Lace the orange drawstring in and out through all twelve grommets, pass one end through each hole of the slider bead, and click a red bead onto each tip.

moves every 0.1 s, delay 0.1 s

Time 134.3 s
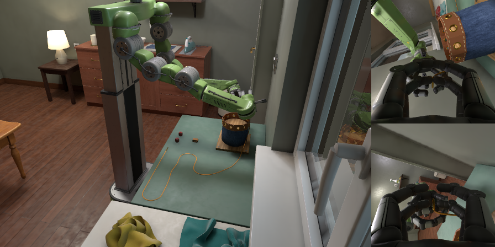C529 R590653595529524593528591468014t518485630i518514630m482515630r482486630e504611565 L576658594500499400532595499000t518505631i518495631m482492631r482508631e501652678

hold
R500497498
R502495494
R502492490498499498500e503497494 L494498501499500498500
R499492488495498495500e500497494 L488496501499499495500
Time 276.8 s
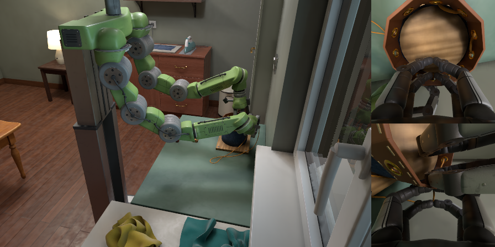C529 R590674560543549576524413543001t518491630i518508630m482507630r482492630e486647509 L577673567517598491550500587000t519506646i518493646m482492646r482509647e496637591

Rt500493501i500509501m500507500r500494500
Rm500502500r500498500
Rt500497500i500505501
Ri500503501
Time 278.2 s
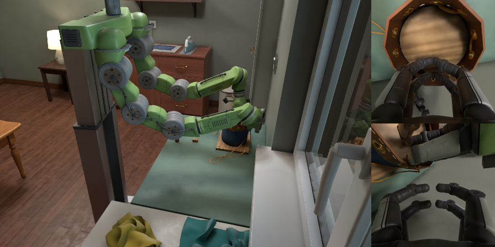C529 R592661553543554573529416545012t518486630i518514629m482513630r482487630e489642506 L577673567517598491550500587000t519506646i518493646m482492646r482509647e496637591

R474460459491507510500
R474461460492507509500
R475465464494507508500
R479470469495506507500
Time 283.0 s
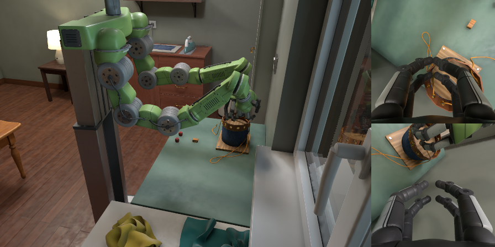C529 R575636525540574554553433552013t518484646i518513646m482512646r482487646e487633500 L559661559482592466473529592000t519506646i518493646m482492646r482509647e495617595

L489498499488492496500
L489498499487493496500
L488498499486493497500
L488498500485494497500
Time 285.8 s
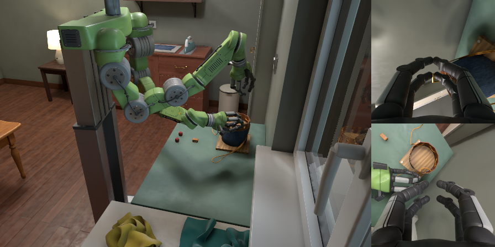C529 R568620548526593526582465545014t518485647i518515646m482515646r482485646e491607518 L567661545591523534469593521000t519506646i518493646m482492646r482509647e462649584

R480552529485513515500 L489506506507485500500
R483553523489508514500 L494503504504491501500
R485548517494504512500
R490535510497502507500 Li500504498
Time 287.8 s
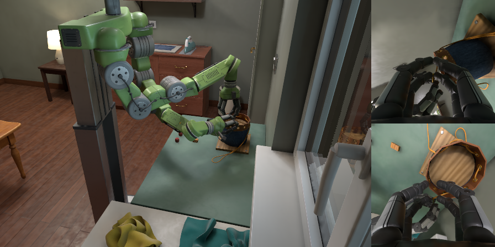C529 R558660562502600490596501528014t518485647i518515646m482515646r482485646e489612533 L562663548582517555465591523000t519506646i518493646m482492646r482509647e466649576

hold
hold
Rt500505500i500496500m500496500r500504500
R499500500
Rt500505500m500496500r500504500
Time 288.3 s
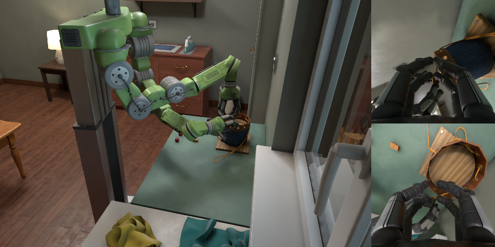C529 R558660562502600491596500528013t518486647i518514646m482514646r482485646e489613533 L562663548582517555465591523000t519506646i518493646m482492646r482509647e465649576

Rt500505500i500496500m500495500r500505500
Rt500505500i500496500m500495500
Rt500505500i500496500m500495500r500505500
Rt500505500i500496500m500498500r500501500
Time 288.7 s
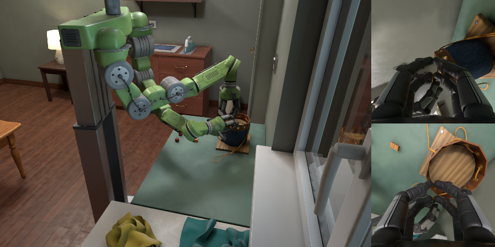C529 R558660562502600491596500528001t518493647i518509646m482509647r482490647e489613533 L562663548582517555465591523000t519506646i518493646m482492646r482509647e466649576

Rt500505500i500496501m500500499r500500499
Rt500505500i500495500
Ri500493499
Rt500504498i500495498m500499500r500501500
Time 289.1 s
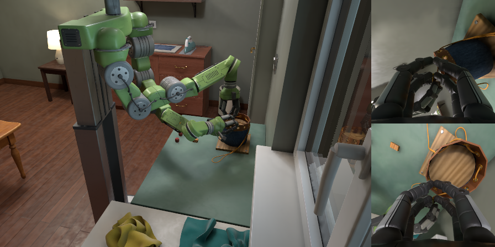C529 R558660562502600491596500528000t518496648i518509648m482509647r482490647e489613533 L562663548582517555465591523000t519506646i518493646m482492646r482509647e466649576

Rt500507496i500490495m500493498r500507498
Rt500511494i500485492m500488495r500512495
Rt500513494i500482492m500486494r500514494
Rt500512494 Lt500498499m500504498r500495498
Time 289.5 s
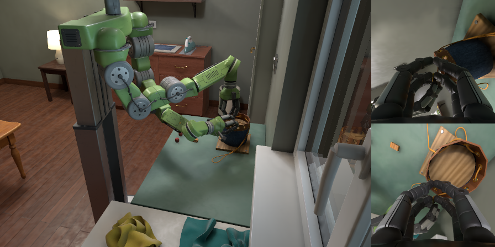C529 R558660562502600491596500528000t518497647i518508648m482508646r482491646e489613533 L562663548582517555465591523000t519506646i518493646m482492646r482509647e466649576

Ri500483492 Lt500502499i500499499m500500499r500498498
Lt500507500i500495500m500495500r500503499
Lt500508501i500492501m500494500r500506500
Lt500507501m500494500r500506500
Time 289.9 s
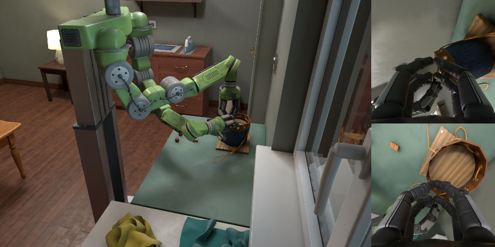C529 R558660562502600491596500528000t518497647i518508648m482508646r482491646e489613533 L562663548582517555465591523001t519508646i518492646m482490646r482510646e465649576

hold
Lm500498500
hold
hold
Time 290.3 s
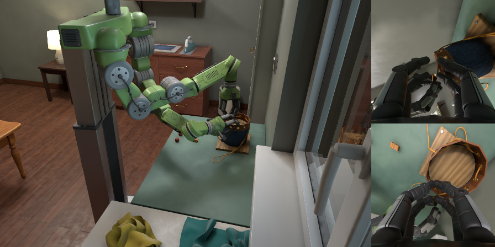C529 R558660562502600491596500528000t518497647i518508648m482508646r482491646e489613533 L562663548582517555465591523014t519515647i518485647m482485646r482515646e466649576

hold
L498499498
L496500492
L494501486
L496502484497500500500
L502503487493499499500
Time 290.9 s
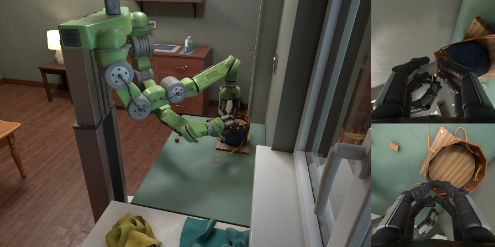C529 R558660562502600491596500528000t518497647i518508648m482508646r482491646e489613533 L561664546582517555465591523014t519515647i518485647m482485646r482515646e466648574

L511505492488498497500
L517507496486498495500
L517507499487499494500
L511505499491499495500
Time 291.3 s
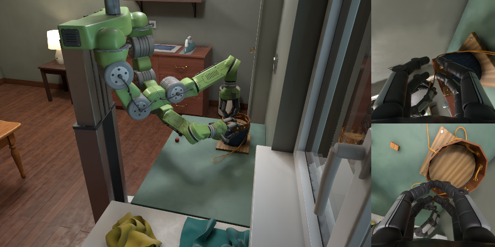C529 R558660562502600491596500528000t518497647i518508648m482508646r482491646e489613533 L563666541581521555468594511014t519515647i518485647m482485646r482515646e469646570

L505502500
R498499500
hold
hold
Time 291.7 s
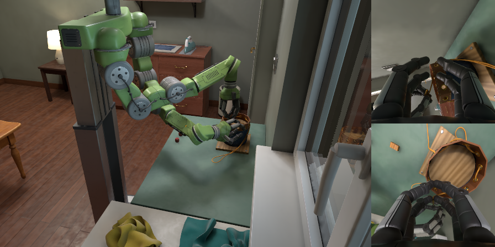C529 R558660562502600491596500528000t518497647i518508648m482508646r482491646e489613533 L568668541582522554473596501014t519515647i518485647m482485646r482515646e471646569

Lt500501500i500499500m500499501r500501501
Lt500511504i500489503m500489504r500511504
Lt500528505i500468505m500469506r500531506
Lt500545502i500451501m500452501r500548501
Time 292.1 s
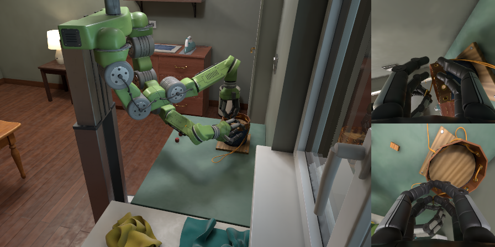C529 R558660562502600491596500528000t518497647i518508648m482508646r482491646e489613533 L568668541582522553473596501019t519518648i518483648m482482648r482518648e471646569

Lt500544497i500453496m500453496r500547496
hold
Lt500516496
hold
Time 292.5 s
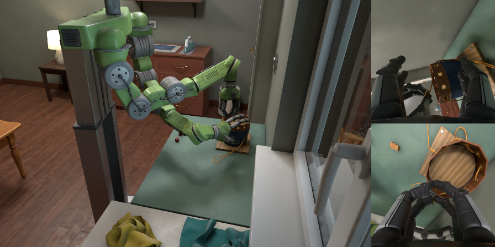C529 R558660562502600491596500528000t518497647i518508648m482508646r482491646e489613533 L568668541582522553473596501121t519568649i518431648m482431648r482569648e471646570

Li500498500
Lt500500499
Lt500499500
hold
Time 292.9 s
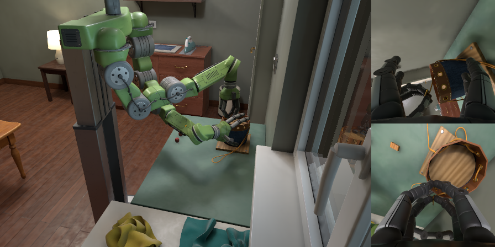C529 R558660562502600491596500528000t518497647i518508648m482508646r482491646e489613533 L568668541582522553473596501126t519575647i518426647m482427647r482574647e471646570

Lt500497500i500502500m500502500r500498500
R501499501499499499500 Lt500492500i500508500m500507500r500492500
R504499503498497499500 Lt500488500i500511500m500512500r500488500
R506499504498496499500 Lt500489500i500511500m500511500r500489500
R506499504498495498500 Lt500492500i500510500m500510500r500489500
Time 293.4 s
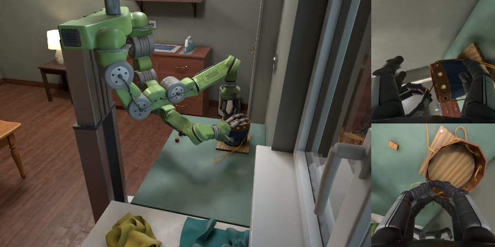C529 R558660562503599490596500529000t518497647i518508648m482508646r482491646e489613534 L568668541582522553473596501120t519568647i518432647m482432647r482568647e471646570

R507499505498495498500 Lt500495500i500510500m500511500r500489500
R507499505498495498500 Lt500496500i500510500m500511500r500489500
R509498505497494498500 Lt500495500i500510500m500511500r500489500
R509499506496493498500 Lt500493500i500511499m500511497r500489496
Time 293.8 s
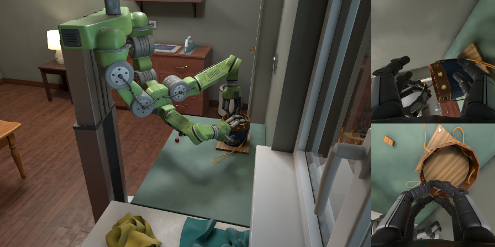C529 R562660564506599487593499536000t518497647i518508648m482508646r482491646e492612536 L568668541582522553473596501094t519557647i518446647m482448647r482552647e471646570

R510498507496493498500 Lt500492499i500511494m500511492r500489491
R510499506496494498500 Lt500491500i500511490m500512487r500488486
R509501505497495498500 Lt500491496i500512485m500511486r500489487
R506504503498496498500 Lt500491493i500511489m500511491r500489492
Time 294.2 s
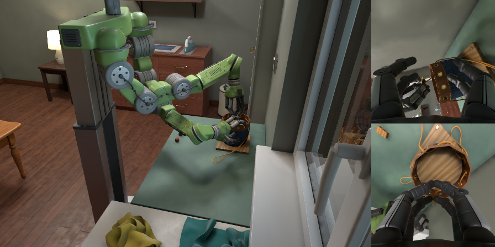C529 R567659566509598482589500545000t518497647i518508648m482508646r482491646e495611540 L568668541582522553473596501071t519547647i518461642m482463640r482537638e471646570

R503505502499497499500 Lt500492490i500510494m500510496r500489497
R502506501499498499500 Lt500489487i500510498m500510499r500490499
R502506501499498499500 Lt500490491i500511499m500512500r500488500
R502507501499498499500 Lt500491495i500511500m500505500r500495500
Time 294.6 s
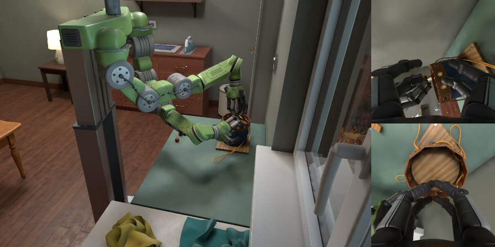C529 R569662568511597480587500549000t518497647i518508648m482508646r482491646e496612541 L568668541582522553473596501045t519535636i518474631m482476631r482524631e471646570

R501507500 Lt500494499i500505500m500505500r500495500
R500508499 L500500500t500495500i500504500m500504500r500497500
R499508499 L507499501497500500500t500495500
R499509499 L518499502494500499500t500493500m500502500
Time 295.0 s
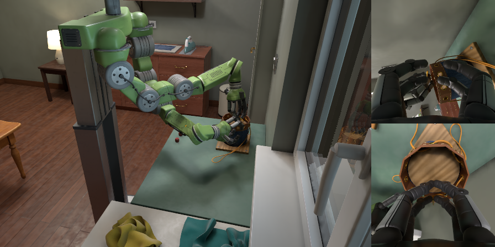C529 R570665568512597479586500550000t518497647i518508648m482508646r482491646e496613542 L568668541582522553473596501026t519525631i518483631m482483631r482516631e471646569

R499509499 L530499503492499498500t500493500i500501500
R499508499 L537501504491499497500t500494500
R499506500 L533503506492499496500t500499499i500503499m500502499r500498499
R499506500 L521508509495500497500t500498498i500506498m500505498r500495498
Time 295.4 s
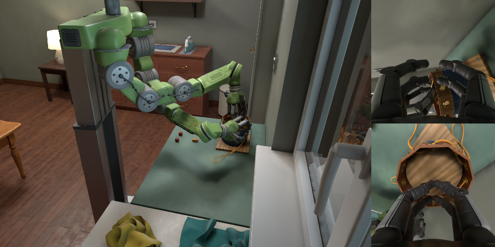C529 R570669567512597479586500550000t518497647i518508648m482508646r482491646e496615541 L579668542581525552476597491017t519517631i518485631m482485631r482515631e477643567

R499505500 L507511511497500498500t500498500i500500499m500499500r500501500
R498504500 L497511511i500498501m500498501r500502501
R498502500 L495507507t500499501i500497501
R499501499 L497503503
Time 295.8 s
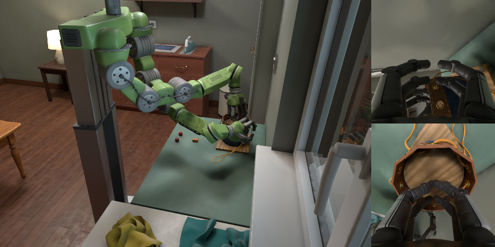C529 R570671567512597479586500550000t518497647i518508648m482508646r482491646e496616541 L584672546582526551479597486012t519515631i518487630m482486630r482514630e480644569

hold
R499500499 L499500500
hold
hold
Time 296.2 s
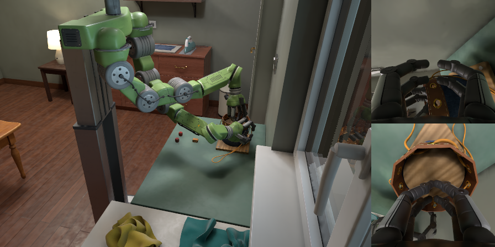C529 R570672567512597479586500550000t518497647i518508648m482508646r482491646e496617541 L584673547582526551479597486013t519515631i518485630m482485631r482515631e479645570

R499499500 L498499500
hold
hold
hold
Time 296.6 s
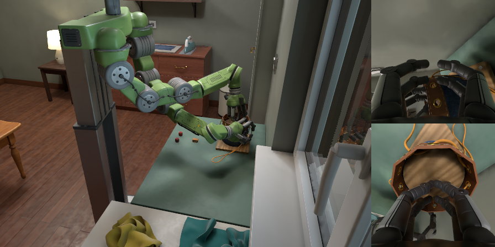C529 R570672567512597479586500550000t518497647i518508648m482508646r482491646e496617541 L584673547582526551479597486013t519515631i518485630m482485631r482515631e479645570

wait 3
R498499499
hold
hold
R499499500
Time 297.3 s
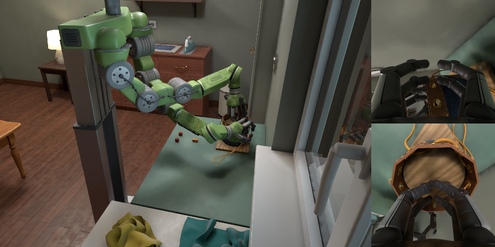C529 R570672567513597479586500550000t518497647i518508648m482508646r482491646e496617541 L584673547582526551479597486013t519515631i518485630m482485631r482515631e479645570

hold
R501500498
R503501496
R504501494 L498501504
R504501493 L497503508
R504501492 L496502511
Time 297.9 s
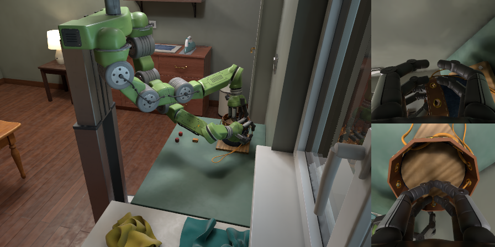C529 R572672566512597479586500550000t518497647i518508648m482508646r482491646e497616541 L584673547582526551479597486013t519515631i518485630m482485631r482515631e479645570

R504500491500500500500 L496499510
R502500493 L496499506
hold
hold
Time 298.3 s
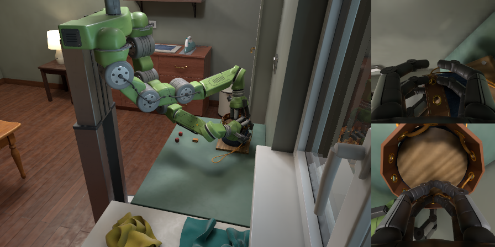C529 R574673563512597479586500550000t518497647i518508648m482508646r482491646e498617539 L582674551582526551478597486013t519515631i518485630m482485631r482515631e477647573

hold
L499499500
hold
Lt500494500i500505500m500505500r500495500
hold
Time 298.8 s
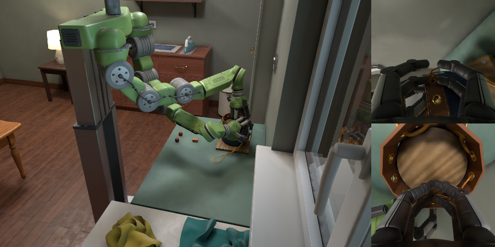C529 R574673563512597479586500550000t518497647i518508648m482508646r482491646e498616539 L582674551582526551479597486013t519515631i518485630m482485631r482515631e476647573

Li500505500m500506500r500495500
Lt500496499i500505500m500506499r500494499
Lt500497500i500505500m500506499r500495500
Lt500497500i500505500m500506499r500495500
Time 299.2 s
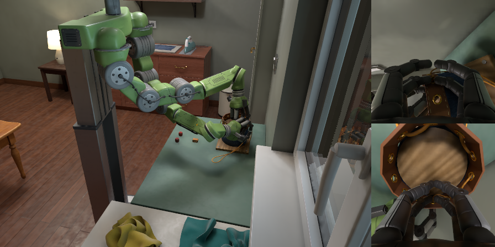C529 R574673563512597479586500550000t518497647i518508648m482508646r482491646e498616539 L582674551582526551479597486002t519508631i518491631m482490631r482510631e476647573

Lt500501500i500501499m500502499r500499499
Lt500499498i500503497m500504497r500496497
Lt500500498i500502498r500497497
Lt500498498i500504497m500506496r500495496
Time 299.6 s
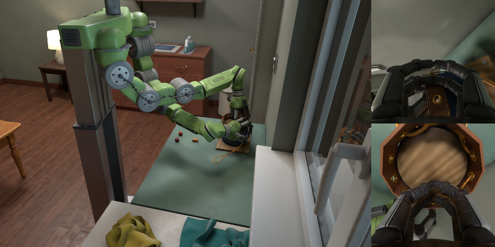C529 R574673563512597479586500550000t518497647i518508648m482508646r482491646e498616539 L582674551582526551479597486000t519507630i518493630m482492631r482508631e476647573

Lt500499500i500502499m500503498r500497498
hold
hold
hold
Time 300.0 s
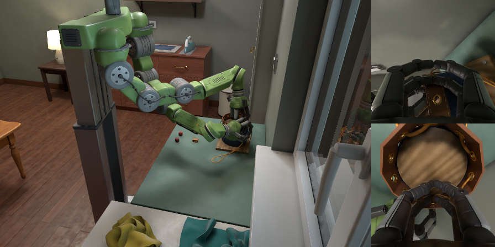C529 R574673563512597479586500550000t518497647i518508648m482508646r482491646e498616539 L582674551582526551478597486000t519507630i518494629m482492631r482508631e476647573

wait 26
Rt500508495i500486493m500489495r500511495
Rt500499498i500496497m500498498r500503498
Rt500490499i500505499m500505500r500496500
Rt500489499i500508499m500507500r500494500
Rt500492500m500508501r500492501
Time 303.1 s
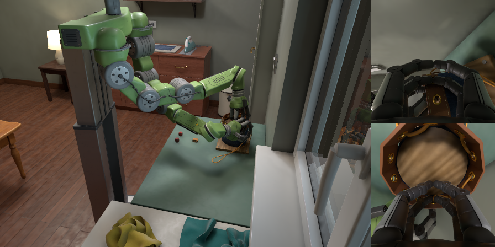C529 R574673563512597479586500550002t518491646i518509646m482509646r482491646e498617539 L582674551582526551478597486000t519507630i518494630m482492631r482508631e476647573

Rm500508501r500492501
Rm500509502r500491502
Rm500510502r500490502 Lm500504498r500497498
Rr500490502
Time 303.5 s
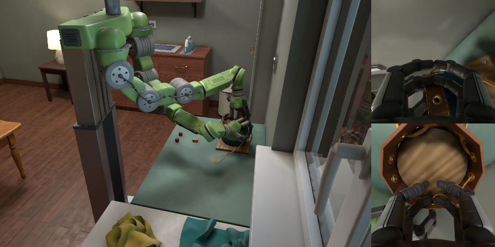C529 R573673563512597479586500550014t518485646i518515646m482511645r482489645e498617539 L582674551582526551478597486000t519507630i518494630m482492631r482508630e476647573

Rm500510502r500489502
R499496498m500510502 Lt500499499
R498491500m500511503r500489503
R497483501
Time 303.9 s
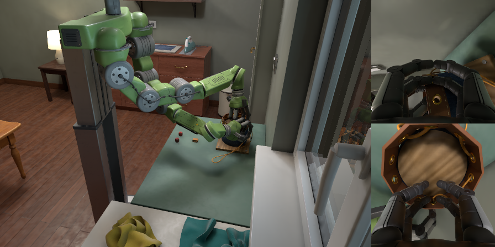C529 R573672564512597479586500551014t518485646i518515646m482515646r482486646e498617540 L582674551582526551478597486000t519507630i518494630m482492631r482508630e477647573

R497475502
R494468505502498500500m500498499r500502499e500492501
R492460507504496500500m500494498r500506498e498492499 L499499500
R491454503508489498500m500493498r500507498
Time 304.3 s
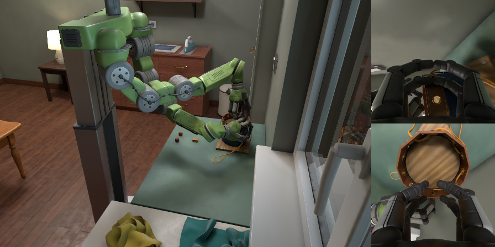C529 R572662565513597481585499552014t518485646i518515646m482521648r482479648e497613540 L582674551582526551478597486000t519507630i518494630m482492630r482508630e476647573

R492448496513481496500
R492451482515476495500r500502500
R492455468514474493500m500499500
R493467454512474491500
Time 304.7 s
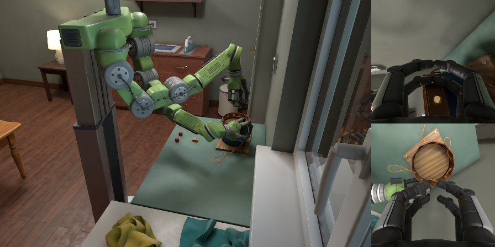C529 R569642562522598503568483571014t518485646i518515646m482515646r482484646e492613533 L582674551582526551479597486000t519507630i518494630m482492631r482508630e476647573

R494477445510475490500
R495487440508478491500
R495494438507481491500
R496500440507484493500
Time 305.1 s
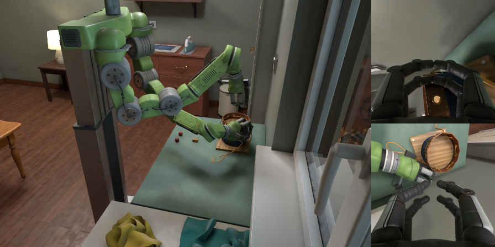C529 R567633541531592525538464585014t518485646i518515646m482515646r482484646e486619517 L582674551582526551479597486000t519507630i518494630m482492631r482508630e476647573

R496504444508487494500
R497505455508490496500
R498506466508493498500
R499504481505496500500
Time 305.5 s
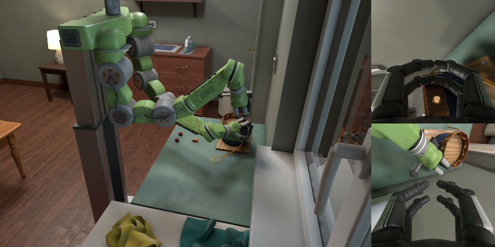C529 R566635520532585541520452585014t518485646i518515646m482515646r482484646e482624502 L582674551582526551479597486000t519507630i518494630m482492631r482508630e476647573

R499502493
hold
R499499502500500500500
hold
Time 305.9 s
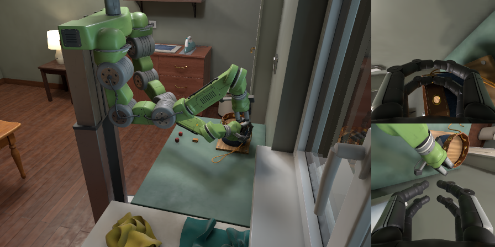C529 R567636516531584544518449584014t518485646i518515646m482515646r482484646e482624499 L582674551582526551479597486000t519507630i518494630m482492631r482508630e476647573

hold
Rt500496502i500504502m500504502r500497502
Rt500481505i500519505m500519505r500482505
Rt500461505i500540505m500540505r500461505
Rt500451499i500550499m500550499r500450499
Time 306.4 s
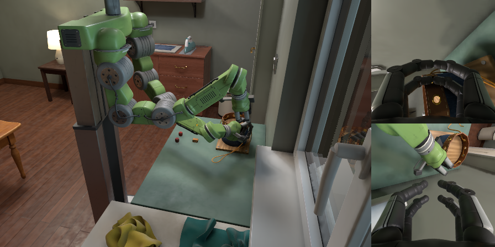C529 R567636516531584544518449584026t518479649i518520649m482521649r482480649e482624499 L582674551582526551479597486000t519507630i518494630m482492631r482508630e477647573

Rt500459495i500541495m500541495r500459495
Rt500478494r500476494
Rt500492497
hold
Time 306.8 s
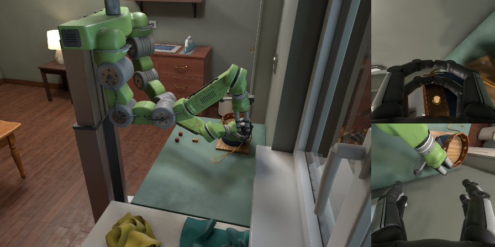C529 R567636516531584544518449584126t518427647i518571648m482571648r482430648e482624499 L582674551582526551479597486000t519507630i518494630m482492631r482508630e477647573

hold
Rt500501500i500499500r500501500 L499499500
Rt500512500i500494500m500494500r500506500 L501499497
Rt500513500i500489500m500489500r500511500 L503499494
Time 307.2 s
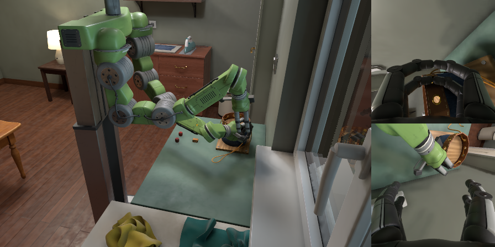C529 R567636516531584544518449584126t518426646i518573647m482574647r482427647e482624499 L582674551582526551479597486000t519507630i518494630m482492631r482508630e477647573

Rt500511500i500489500m500489500r500511500 L505500492
Rt500507500i500489500m500490500r500511500 L504499492499501499500
Rt500505500i500489500m500490500r500511500 L501498493496503497500
Rt500505500i500489500m500489500r500511500 L498494495492506496500
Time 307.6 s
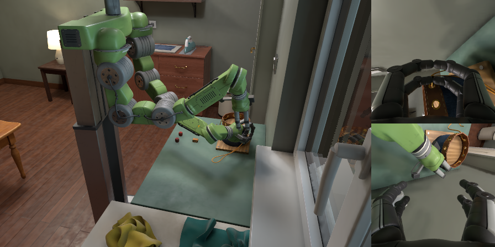C529 R567636516531584544518449584104t518440647i518560647m482561647r482440647e482624499 L584674548582525551479597486000t519507630i518494630m482492631r482508630e479646570

Rt500505500i500489500m500490500r500511500 L496493496490508495500
Rt500506500i500489498m500490500r500511498 L495492497489509493500
Rt500507500i500489493m500489495r500511493 L494493497489510493500
Rt500508500i500488488m500489492r500512488 L495492497489510493500
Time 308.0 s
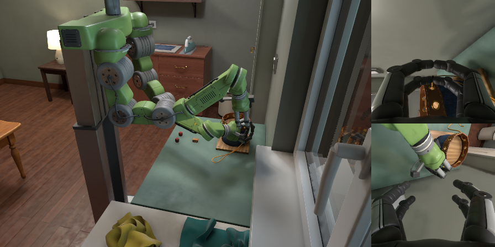C529 R566636516531584544518449584084t518447647i518547647m482549647r482453647e482624499 L583672545588525539484596475000t519507630i518494630m482492631r482508630e474649575

Rt500508497i500488486m500488486r500512486 L495493497489510493500
Rt500509494i500489490m500489488r500511490 L495492497489509493500
Rt500508491i500490495m500490492r500510495 L495492497489509493500
Rt500510488i500491499m500490497r500509499 L495491497489509493500
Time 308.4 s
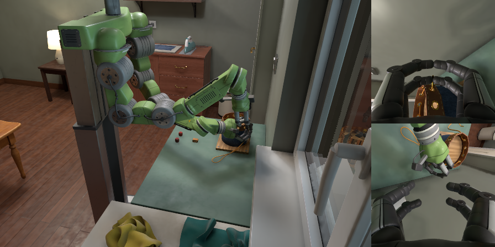C529 R567636516531584544518449584057t518458644i518531632m482532634r482469632e482624499 L582669543595522523488592462000t519507630i518494630m482492631r482508630e467653583

Rt500511490i500488500m500491499r500512500 L493491497489510493500
Rt500509493i500493500m500488499r500507500 L493490497489510493500
Rt500507497i500494499m500494499r500506499 L493489497488509493500
Rt500507499i500496500m500495500r500504500 L493488497488509493500
